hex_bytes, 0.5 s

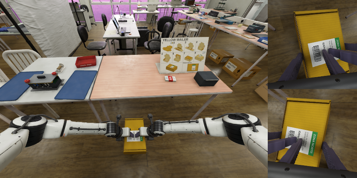R 54 747 243, -30 94 15, 95 30 7, 65. L -45 747 242, 29 94 17, 96 -29 -3, 65. Base. Head 0 46. Camera 1352, 0 72 69, 100 0 0

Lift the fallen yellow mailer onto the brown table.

8AD6CB4818008008008358A993347F800800800833800800800800800
